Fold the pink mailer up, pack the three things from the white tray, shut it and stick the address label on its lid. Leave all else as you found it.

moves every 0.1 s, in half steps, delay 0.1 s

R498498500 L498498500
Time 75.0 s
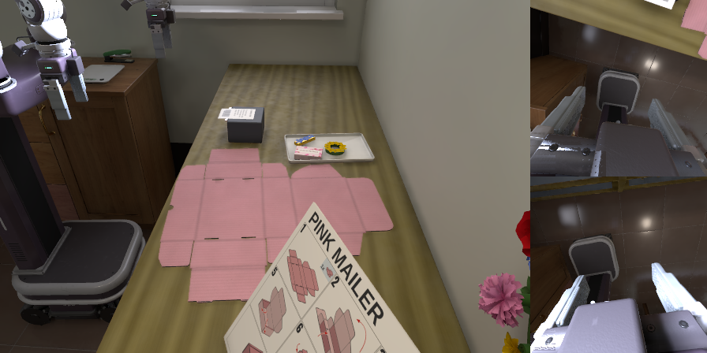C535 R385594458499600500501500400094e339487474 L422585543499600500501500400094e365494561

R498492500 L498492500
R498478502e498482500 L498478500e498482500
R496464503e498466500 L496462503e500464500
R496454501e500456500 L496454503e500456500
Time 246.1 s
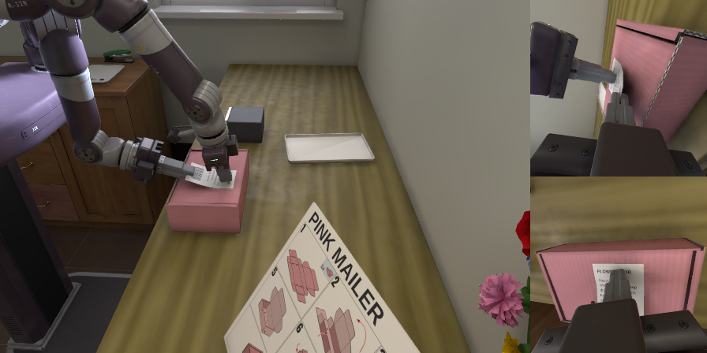C535 R477628433511596525505525403000e428519411 L458624434593535504465593502012e402535433

hold
hold
hold
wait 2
Re504504499 L496498501e494498511
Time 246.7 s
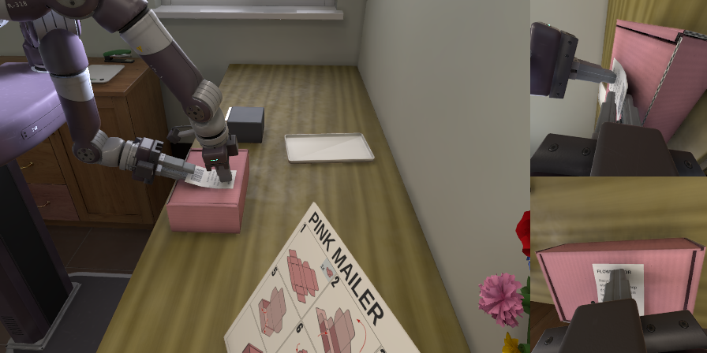C535 R477628433511596525505525403000e428519411 L458624434593535504465593502012e402535433

L479496507499500506500
L461494518501500512500
L463484549501500516500
L478474580502502518500
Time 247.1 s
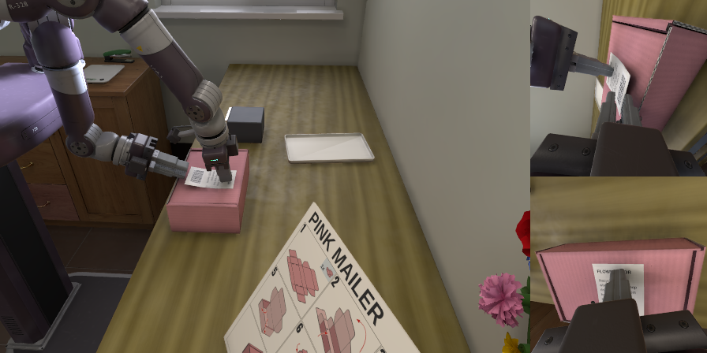C535 R477628433511596526505525403000e428519411 L453623437591541503459591502012e399532434

R498496500 L492470598501502516500
R496486501 L497472603501502514500
R482480500 L501474602500502510500
R464480502 L503472602499504506500
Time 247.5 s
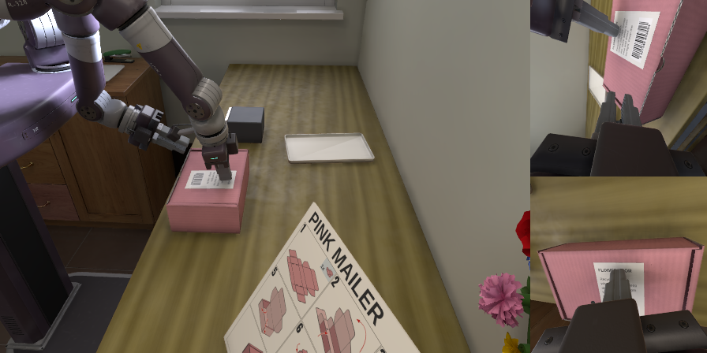C535 R477627433511596525505525403000e428518410 L451617457585552502448585504012e406520448

R456494503 L503472604
R460508504 L503474604500502500500
R474518501 L507474601500502498500
R488522501 L507474599499502496500
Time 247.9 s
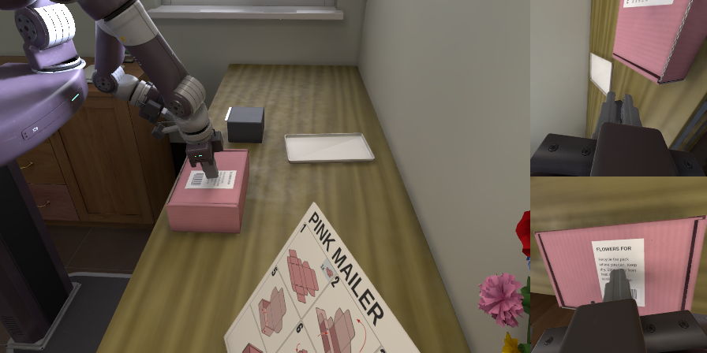C535 R469626433511596525504525403000e424513411 L452612480584554499446584505012e417514472

R496516499 L501482565
R496504499 L499492523
R496496499
R494486499
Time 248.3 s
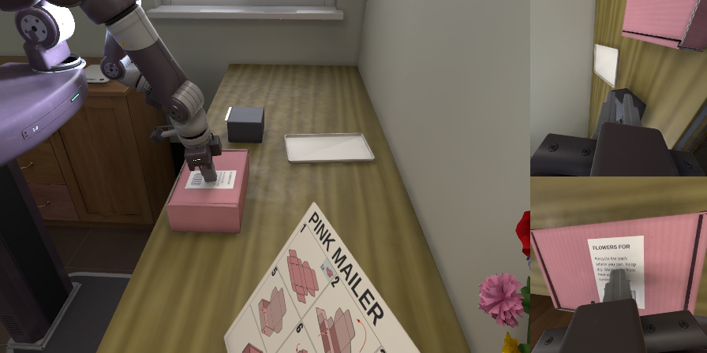C535 R468628433511596525505525403000e424515411 L453609491585553498447585505012e419511492

R480480500
R464480502
R458494503
R462510502
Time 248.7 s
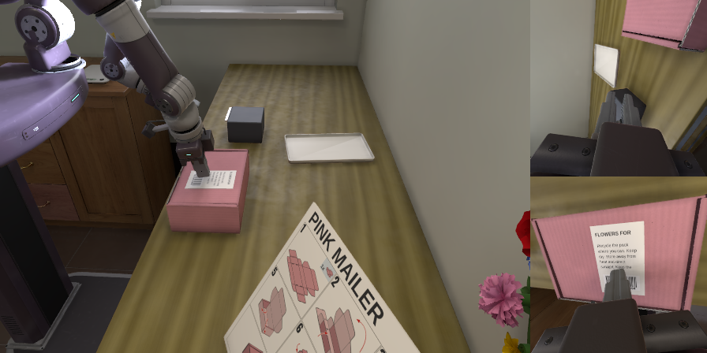C535 R463625434511596525505525403000e421511411 L453609491585553498447585505012e419511492

R476520501
R488522501
R494514499
hold
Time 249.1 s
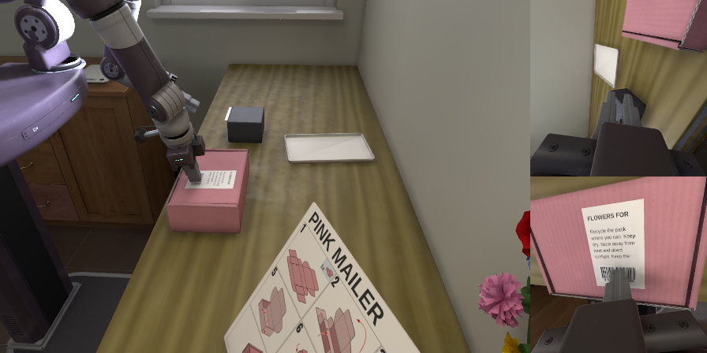C535 R459629434511596525505525403000e420512412 L453609491585553498447585505012e419511491

hold
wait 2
L500498498
L499498496
hold
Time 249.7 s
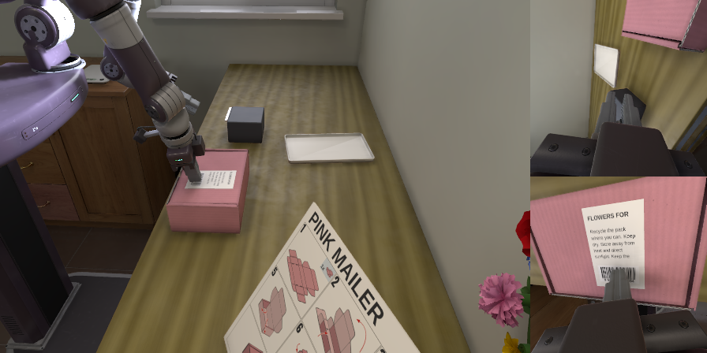C535 R459629434511596525505525403000e420512412 L453609491585553498447585505012e419511491

hold
hold
R493466487495498495500 L500498500500500500540
R488430470488496490500 L500498500500500500540
R482426444485500489500 L496498499500500500530
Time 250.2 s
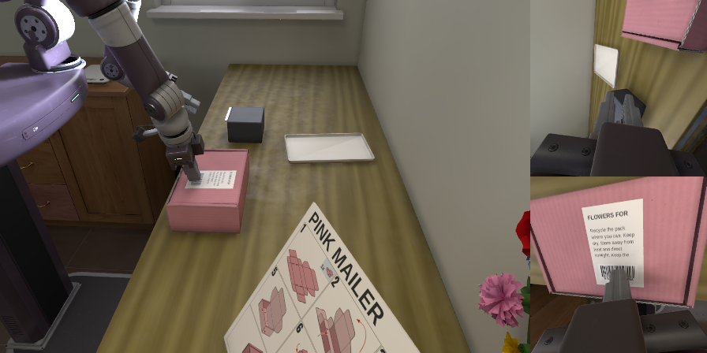C535 R458626433512596524506523403000e418509412 L453609490585553498447585504030e419511491

R474444424486506491500
R471458410484510493500
R472464408484512493500
R474468418485512495500
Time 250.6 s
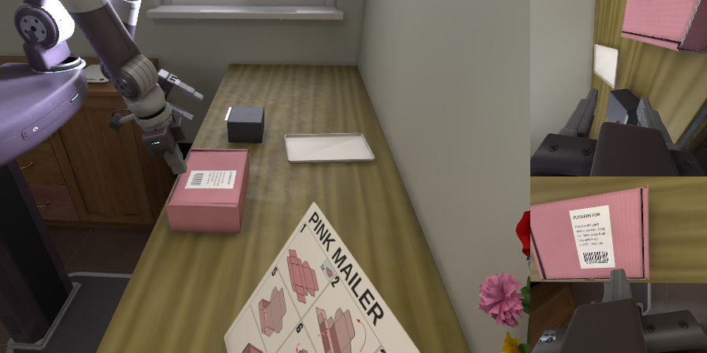C535 R454613418520597513504513401000e409496406 L453609490585553498447585504060e419511491

R474472426485514497500
R479480439489512496500
R489490466
Re512490498
